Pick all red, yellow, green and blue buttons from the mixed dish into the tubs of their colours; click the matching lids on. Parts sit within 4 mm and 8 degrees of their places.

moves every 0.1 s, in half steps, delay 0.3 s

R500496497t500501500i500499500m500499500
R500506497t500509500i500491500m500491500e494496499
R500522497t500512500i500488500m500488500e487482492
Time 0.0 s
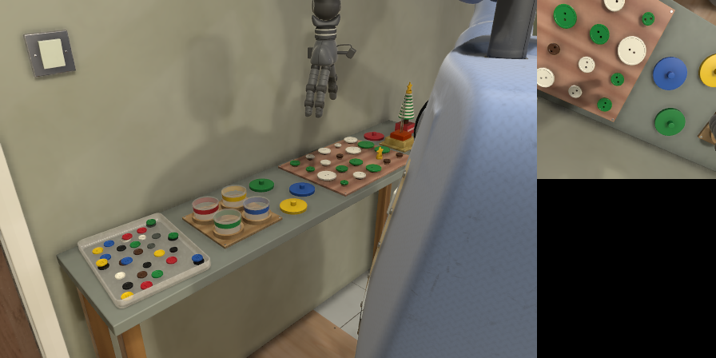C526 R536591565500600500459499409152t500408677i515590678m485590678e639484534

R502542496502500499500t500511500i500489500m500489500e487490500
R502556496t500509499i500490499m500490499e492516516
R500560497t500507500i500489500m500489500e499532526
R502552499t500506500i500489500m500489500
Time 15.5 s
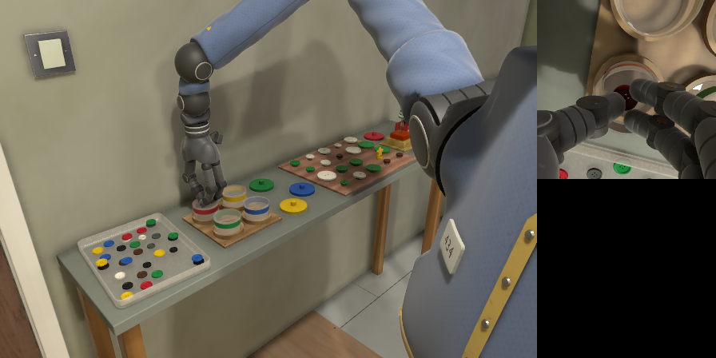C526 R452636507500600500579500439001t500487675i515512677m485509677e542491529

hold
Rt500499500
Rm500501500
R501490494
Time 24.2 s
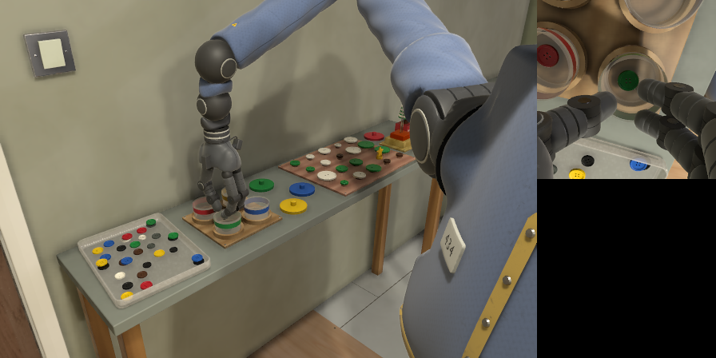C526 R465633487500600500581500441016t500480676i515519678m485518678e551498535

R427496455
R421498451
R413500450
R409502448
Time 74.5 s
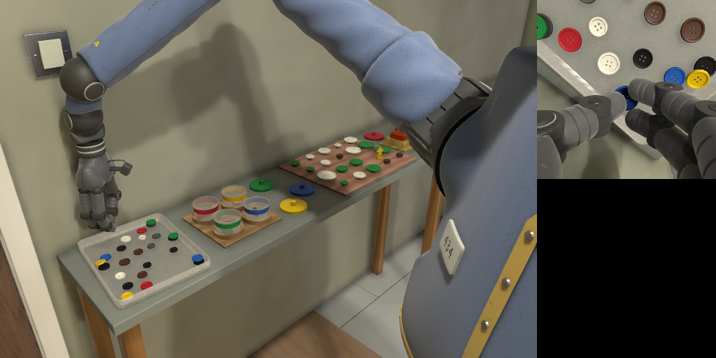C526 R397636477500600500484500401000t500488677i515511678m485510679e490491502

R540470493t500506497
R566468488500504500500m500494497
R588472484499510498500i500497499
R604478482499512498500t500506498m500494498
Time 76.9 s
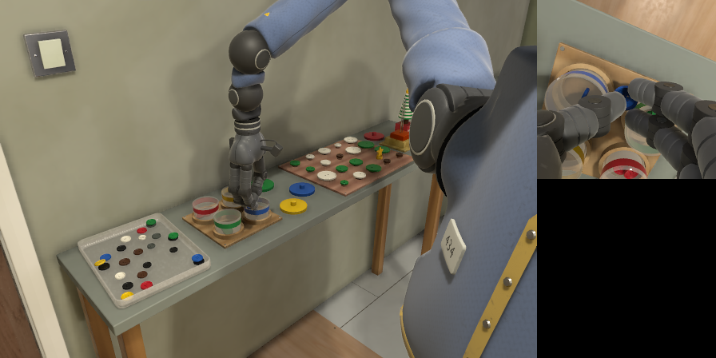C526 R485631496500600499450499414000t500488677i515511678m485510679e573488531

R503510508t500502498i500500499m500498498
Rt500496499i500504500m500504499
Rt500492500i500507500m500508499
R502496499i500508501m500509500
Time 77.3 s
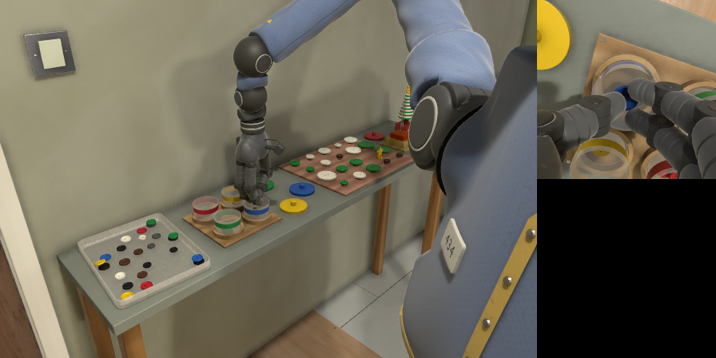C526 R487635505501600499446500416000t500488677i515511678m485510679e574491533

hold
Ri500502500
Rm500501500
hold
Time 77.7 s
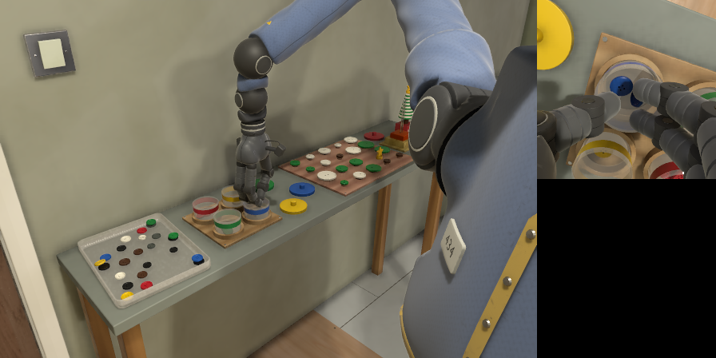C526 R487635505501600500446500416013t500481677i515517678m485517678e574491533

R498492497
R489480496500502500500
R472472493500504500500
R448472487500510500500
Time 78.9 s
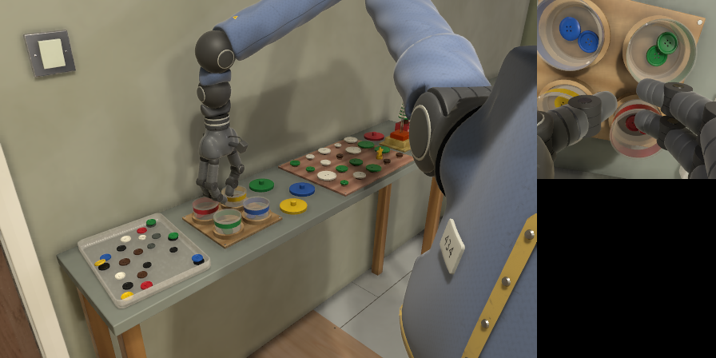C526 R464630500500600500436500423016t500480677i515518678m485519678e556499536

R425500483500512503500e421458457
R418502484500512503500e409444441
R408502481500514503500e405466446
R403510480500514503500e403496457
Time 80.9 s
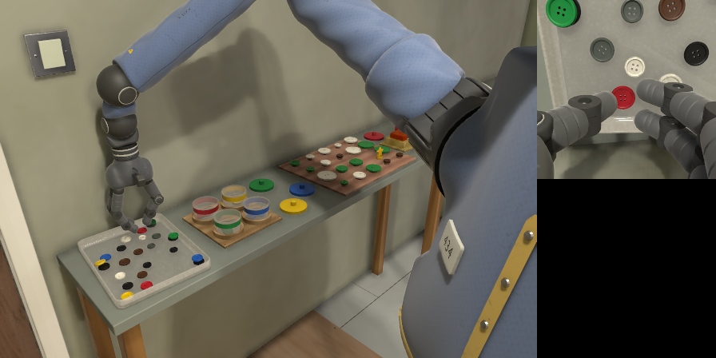C526 R411645490500600500417500445013t500482677i515517678m485517678e501498515

Rt500499500i500495500m500495500
R500496497t500498500i500495500m500495500
R500486497t500502499i500499499m500499499
R503472498t500506498i500498498m500498498
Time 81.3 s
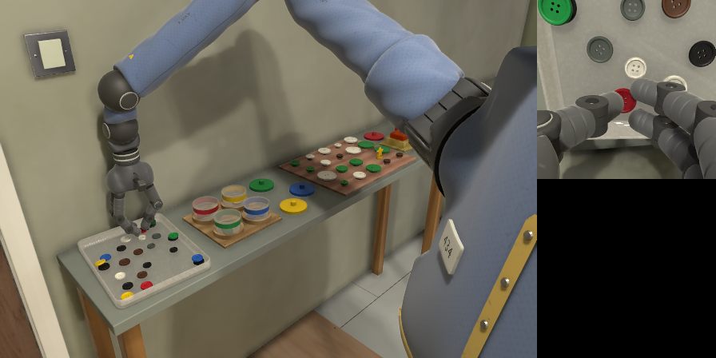C526 R411646490500600500417500445002t500487677i515511678m485512678e501498515

R510450500t500510497i500497498m500497498
R515438504t500508497i500496498m500496498
R512452503i500497499m500497499
hold
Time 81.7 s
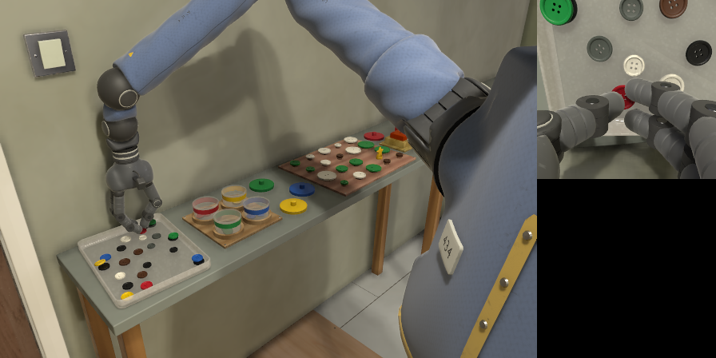C526 R411644490500600500417500445000t500488676i515508677m485509677e502497515

hold
hold
R496504495500506500500
R494514492500512500500t500499500i500501500m500501500
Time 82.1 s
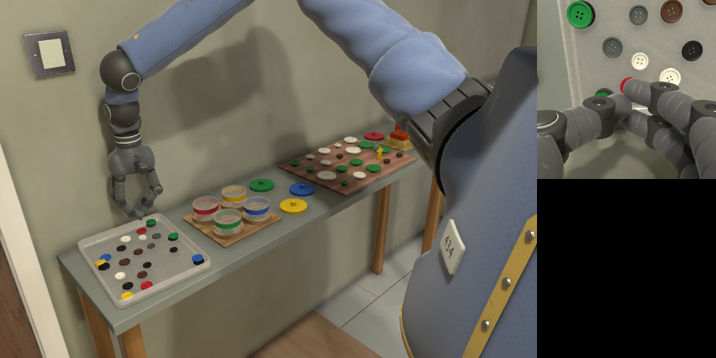C526 R413636491499600500417499445000t500493674i515506676m485507676e506494516

R494522492500514500500t500492501i500507501m500507501
R498524497500514500500t500488502i500511502m500511502
Rt500489502i500511502
R502502499i500507501
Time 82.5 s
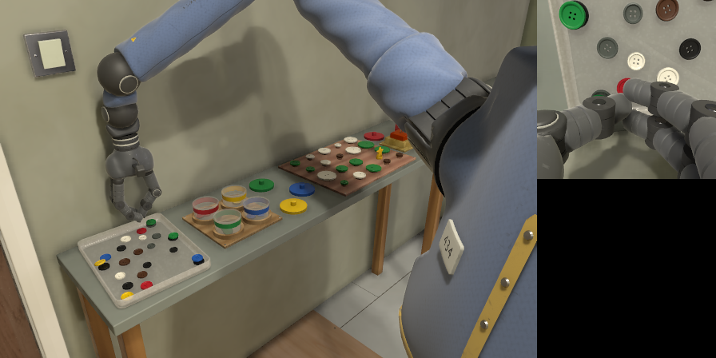C526 R412639490500600500414500449000t500492675i515507676m485508676e504496515

hold
hold
R500512497t500499500m500501500
R500526497
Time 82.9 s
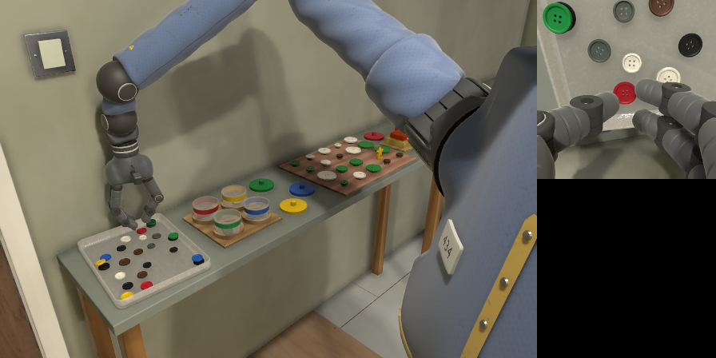C526 R411641490500600500411500453014t500481676i515518678m485517678e503497516

R502526499
R503514498
R503506498
hold
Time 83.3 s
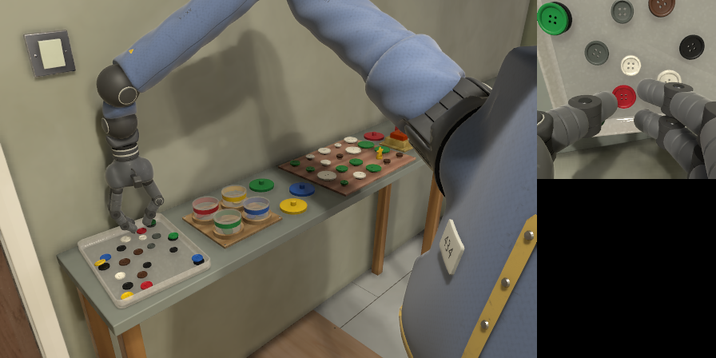C526 R411645490500600500412500453016t500480676i515518678m485518678e501499516

hold
hold
R503496498
R504494499t500504500i500495500m500496500
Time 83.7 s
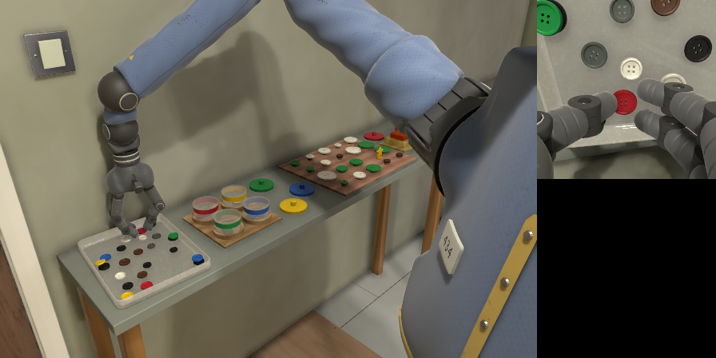C526 R411647490500600500412500453016t500480676i515518678m485519678e501500516

Rm500495500
Rt500505500i500495500m500495500
Rt500505500i500494500m500495500
Rt500504500i500495500m500495500
Rt500505500i500494500m500494500
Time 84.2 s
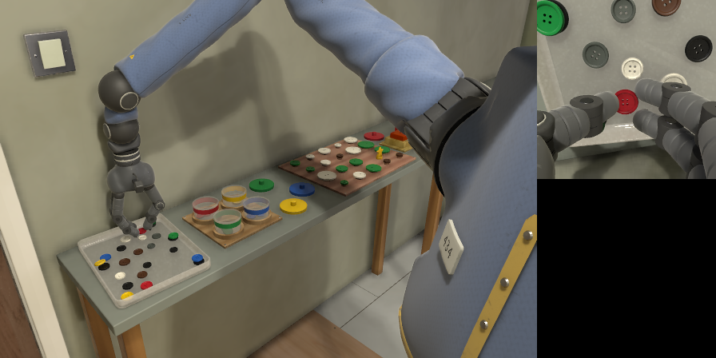C526 R411647490500600500412500453011t500483676i515515678m485516678e501500516

Rt500504500m500500499
Rt500501500i500499500m500498499
Rt500503499i500498499m500495498
Rt500505497i500496497m500492497
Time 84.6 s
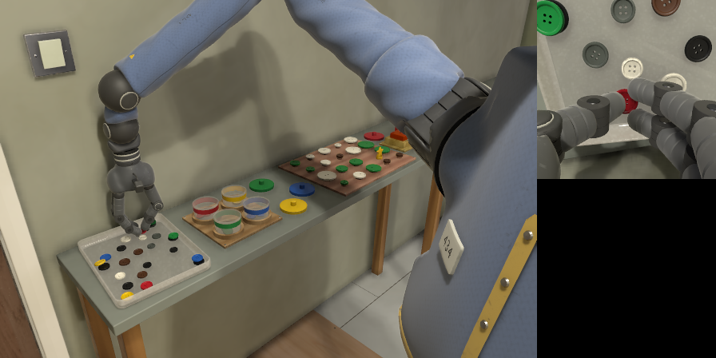C526 R411647490500600500412500453001t500488676i515510678m485512679e501500516

Rt500507497m500491497
Ri500496498
hold
hold
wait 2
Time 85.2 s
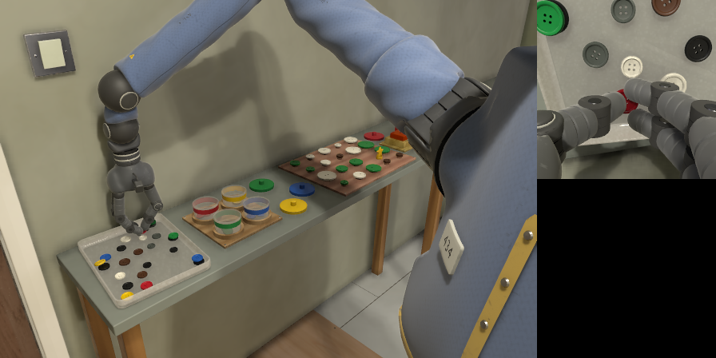C526 R411646490500600500412500453000t500488677i515507677m485512679e501499516

R502494499
R502484499
R503470498t500506497i500497499m500493497
R510450500t500505497i500498499m500494497
R515440504
R511456502t500505498
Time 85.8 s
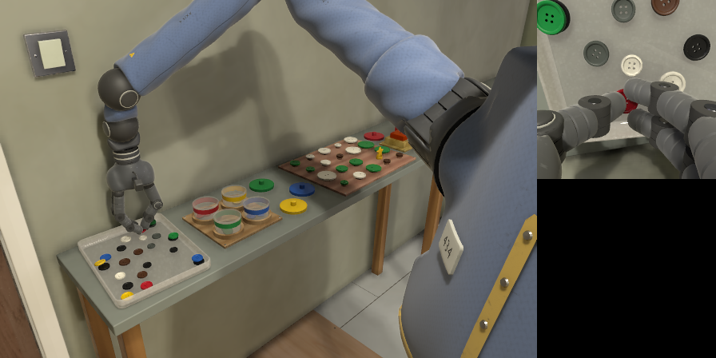C526 R411645490500600500412500453000t500488677i515507677m485512679e502499516

R506482501m500493498
Rm500494498
hold
R503494498t500505498
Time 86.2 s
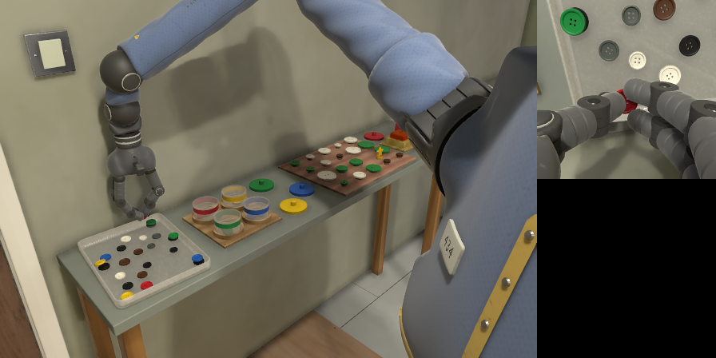C526 R413636490499600500412499453000t500488676i515507677m485512678e507495517

R516480501t500504498i500499500m500495498
R532468509500498500500
R554468519500492500500
R576476528500486500500t500503499
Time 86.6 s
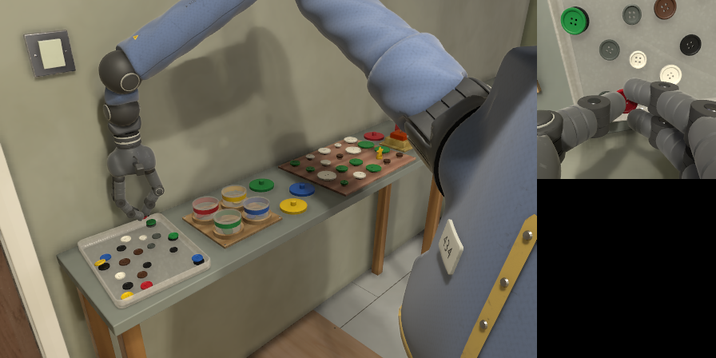C526 R414636491500600500412500453000t500488676i515507677m485512679e507495517

R589486533500482500500
R593492535500482497500t500504499
R592498534500484497500t500504498
R588502532502484499500t500505498i500499499e577516533
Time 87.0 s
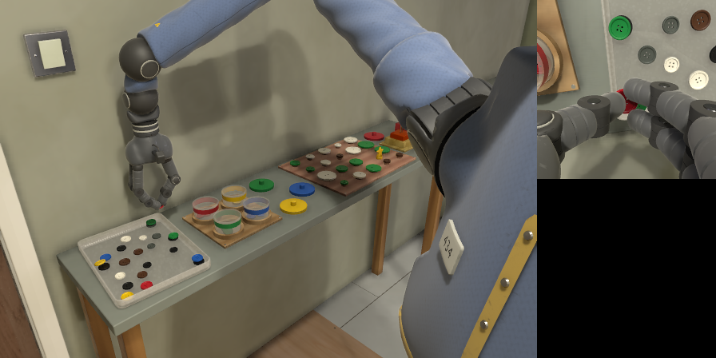C526 R426631496499600499415499448000t500488676i515507677m485512679e519493522

R579508529502484499500
R568514524500484497500
R548520517500488497500t500504499
R527520510502494499500t500504498
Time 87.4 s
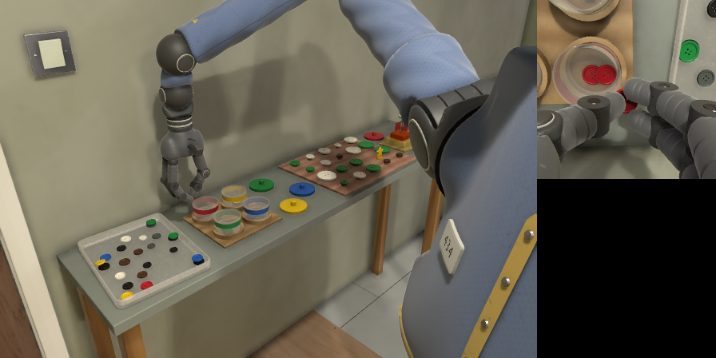C526 R446631504499600499423499437000t500488676i515507677m485512679e541497533

R512512503t500502498i500501500m500497498
R507502500t500497499i500507501m500502499
R503494498t500493500i500511501m500506499
Rt500493501i500510501m500507500
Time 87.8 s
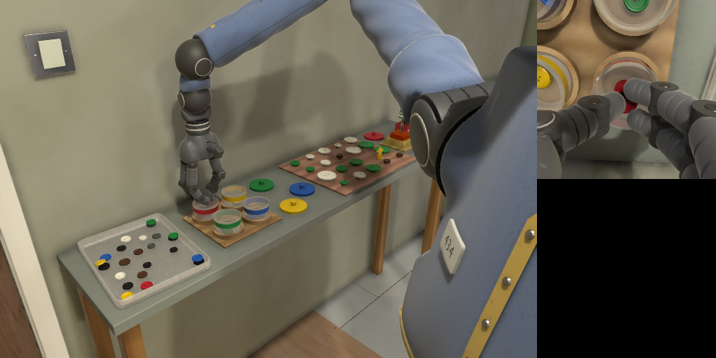C526 R453635506500600499426499432000t500488677i515507677m485512679e546500535

hold
Ri500503500
hold
hold
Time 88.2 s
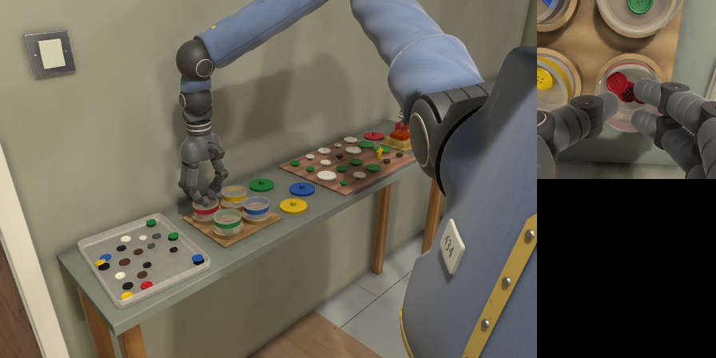C526 R453635507500600500426500432013t500481676i515516678m485517678e547500535

R495482496500498500500
R485470494500496500500
R462468489500492500500
R440476483500486500500
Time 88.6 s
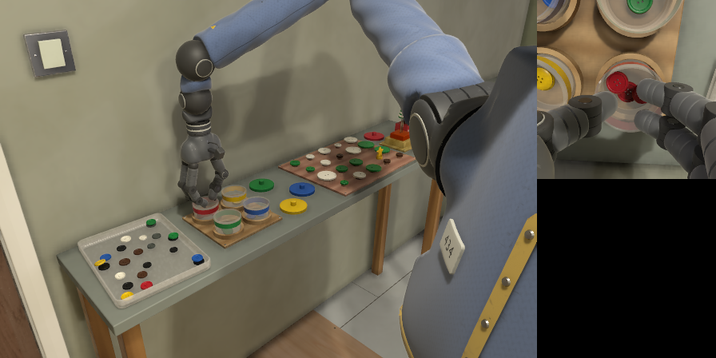C526 R452634506500600500427500432015t500480677i515518678m485518678e546499535

R420488480500484500500
R413498477500484500500
R412506478501484502500
R411514477500484503500
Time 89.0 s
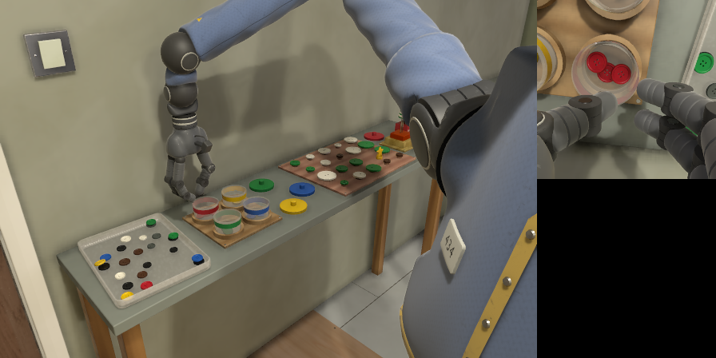C526 R441630503501600500433500426015t500480677i515518678m485518678e535495530

R419524478501484504500
R437536482504484505500
R460538487504486505500
R481532494
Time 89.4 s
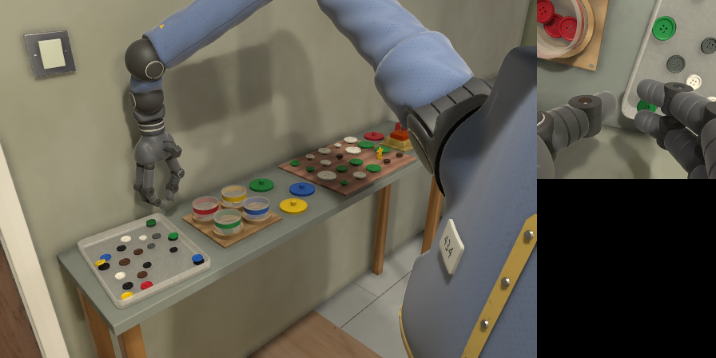C526 R422634499501600500442501419016t500480677i515518678m485518678e516493521

R496520498
hold
hold
hold
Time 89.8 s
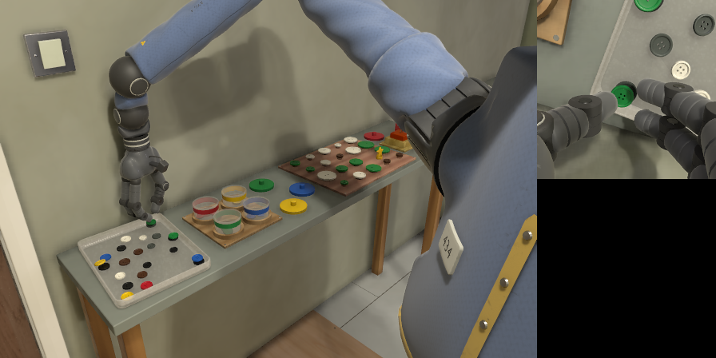C526 R416641497499600502447501415016t500480677i515518678m485518678e509495518

R502498499
R503506500
R504514502t500504500i500496500m500496500
R504516499t500505500m500495500
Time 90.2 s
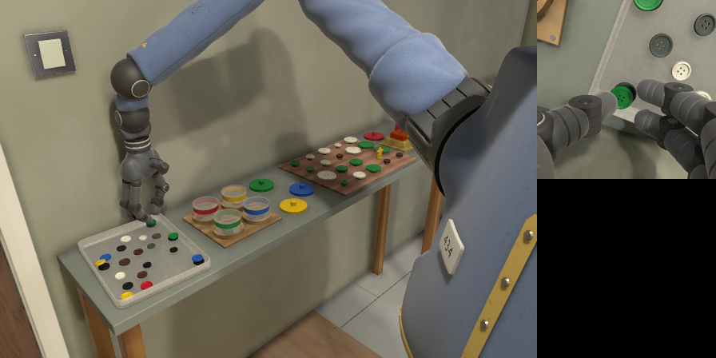C526 R416641497499600502447501415016t500480677i515518678m485518678e509496518

R502510499t500505500i500495500m500495500
R502504499t500505500i500495500m500495500
Rt500505500i500495500m500495500
R503496498t500505500i500495500m500495500
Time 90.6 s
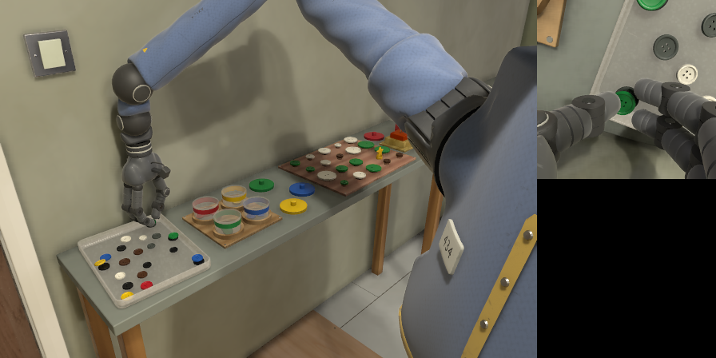C526 R417645498499600502447501415009t500484677i515515678m485515678e508497519

Rt500500499i500495500m500499500
Rt500502499i500499500m500497499
R502494499t500505498i500499499m500495498
R502484499t500508497i500497498m500493497
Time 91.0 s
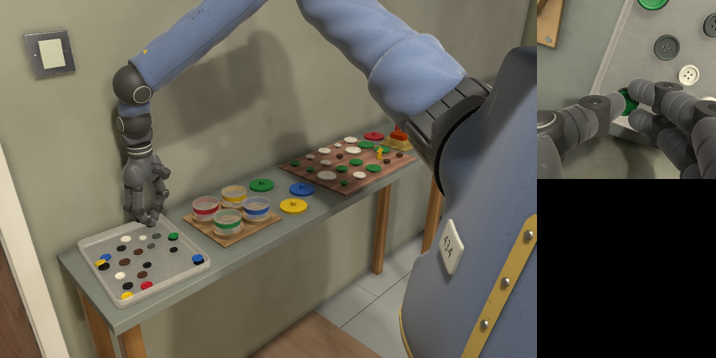C526 R417645498499600502447501415001t500488677i515509678m485513679e508497519

R503472498t500509497m500492497
R509456496e512482496
R514448495499500498500m500491496e518478497
R512462496t500507497e512488499
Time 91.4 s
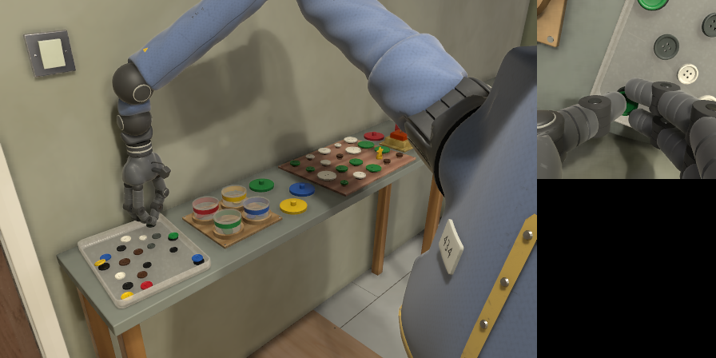C526 R417644498499600502447501415000t500488677i515507677m485513679e508497519

R506484498499500498500
hold
hold
R517484492499498498500
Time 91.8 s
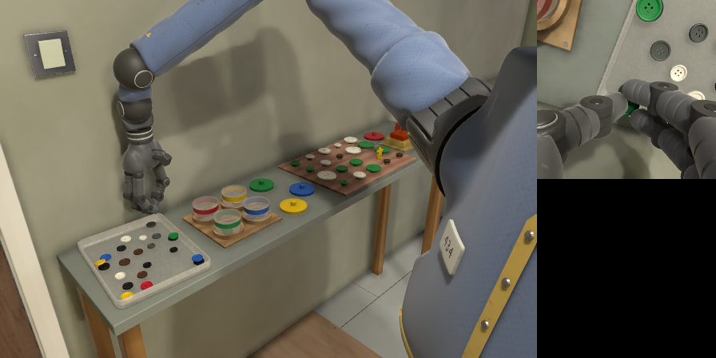C526 R419636497499600501447500415000t500490677i515506676m485514680e512493519

R535472487499496498500t500506497m500491496
R558470481499490498500t500505497i500501500
R577478476500484500500t500505498m500492497
R587484473500480500500
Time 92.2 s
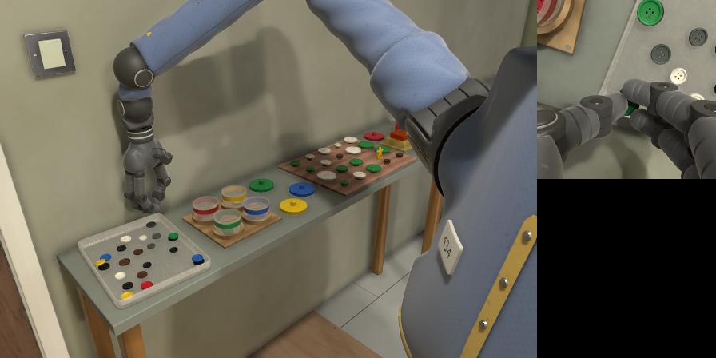C526 R421634496500600500448500415000t500490676i515506676m485515680e515491520

R595488474500480500500t500505498
R597492480499478498500t500504498
R598496484500478497500e568504524
R597498490500478497500e568502522
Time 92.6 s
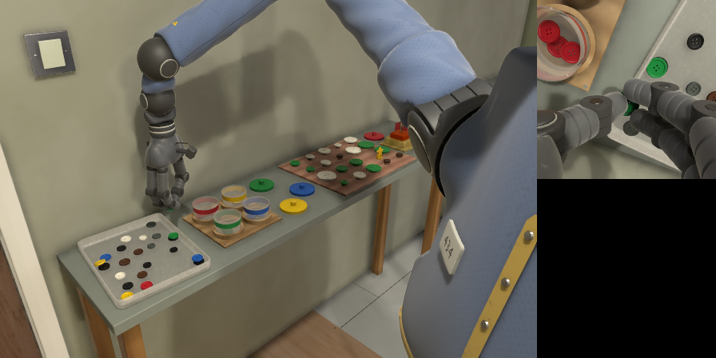C526 R439630492499600500459500409000t500489676i515507676m485514679e530490525

R596500491500480497500e570504520
R584508492500480497500i500501500
R567516493500480497500
R541522495499486498500
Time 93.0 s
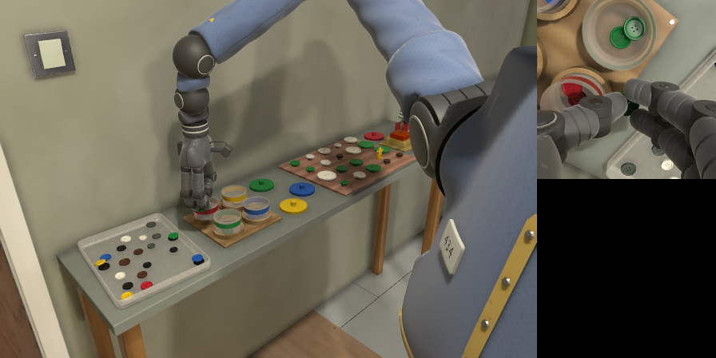C526 R459630490499600500474500403000t500489676i515507676m485514679e546491530

R520522497500494500500m500493497
Rt500501499i500503501m500496498
Rt500495500i500507502m500501499
R502494499t500492500i500510502m500504499
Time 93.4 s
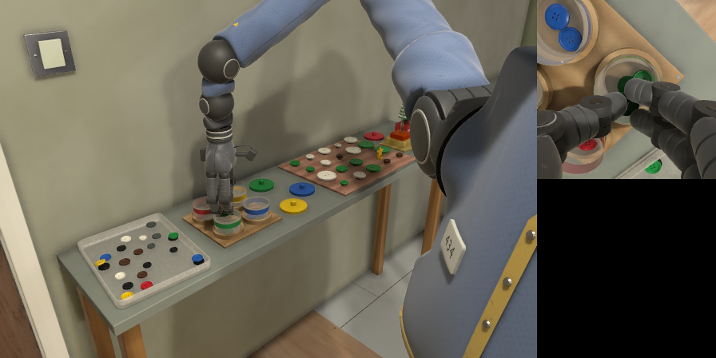C526 R468635489500600499483499401000t500489676i515508676m485514679e552494533

Rt500491500i500509501m500505499
Rt500494500
Rt500498500m500502500
hold
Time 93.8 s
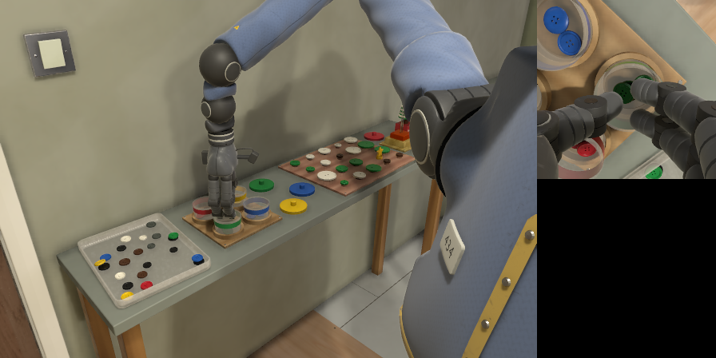C526 R469635489500600500483500401009t500484676i515515678m485515678e552494533

hold
hold
R500482493
R495470484500496500500
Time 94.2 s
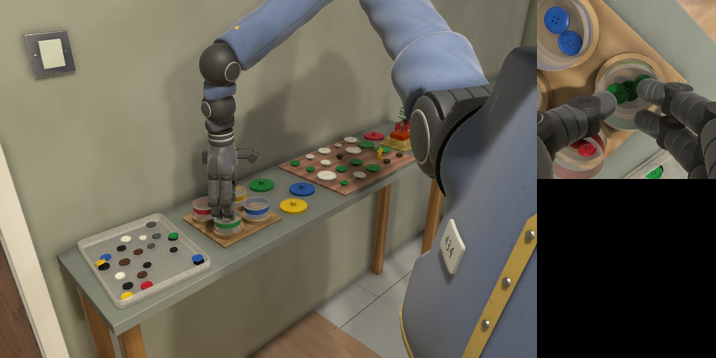C526 R469635489500600500483500401016t500480676i515519678m485518678e552494533

R481466462500488500500
R470476440500480500500
R460488425500476500500e428500484
R455498419500476500500e417500479
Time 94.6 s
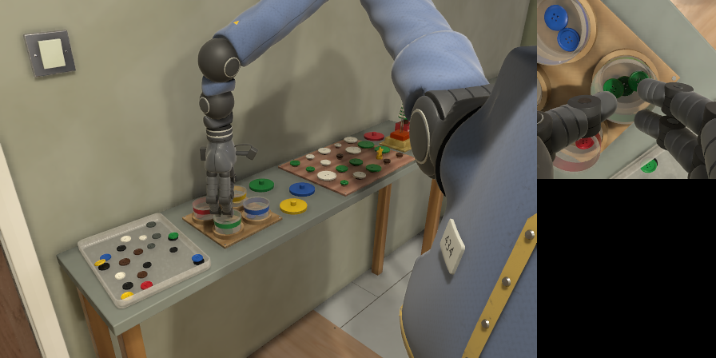C526 R468632487500600500485500401016t500480676i515519678m485518678e552492532

R455508416500476500500e410492470
R458516417498476501500e407488459
R464526427498476501500
R470536443498476501500
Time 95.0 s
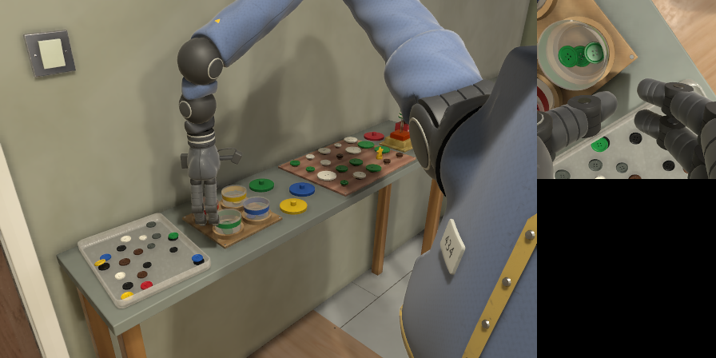C526 R458631470501600501504501400016t500480676i515519678m485518678e532488524

R480538463498482501500
R491534482497490502500
R499520496
R503506498498498501500
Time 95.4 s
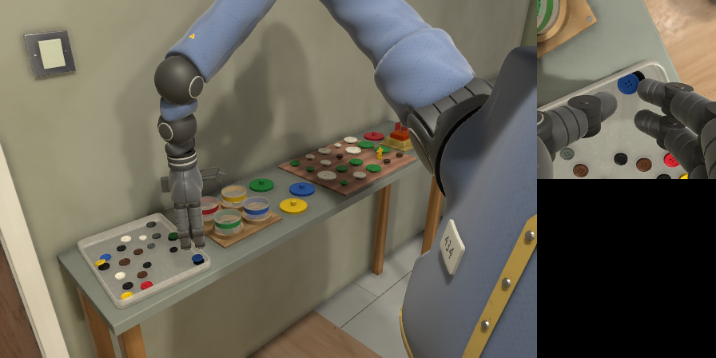C526 R452637458501600501519501402016t500480676i515519678m485518678e518486517

hold
hold
R502498499
R507498502
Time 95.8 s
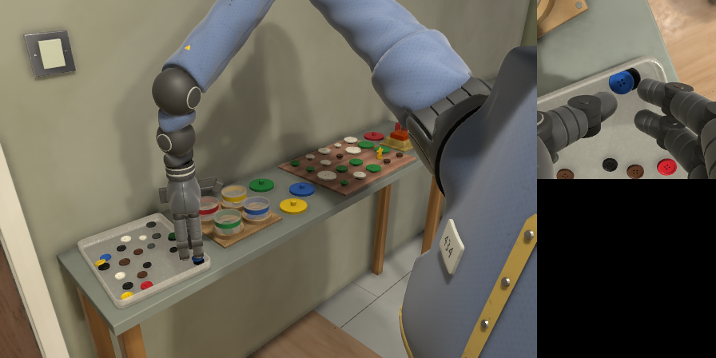C526 R451641456501600500522500403016t500480676i515519678m485518678e513488516

R512498503
R511496502
hold
hold
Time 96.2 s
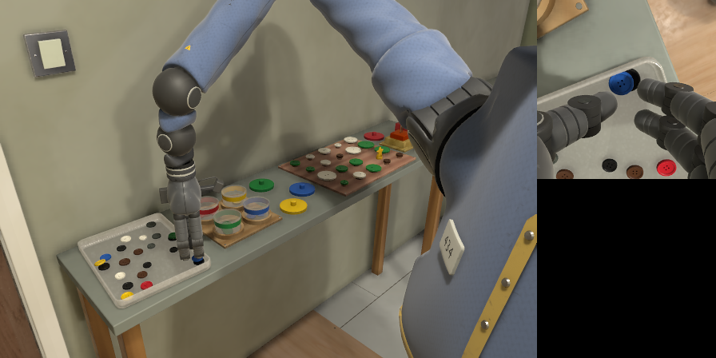C526 R451641457500600500522500403016t500480676i515519678m485518678e514488516

hold
R503508500
R504518502t500503500i500496500m500496500
R504520502t500504500i500495500m500495500
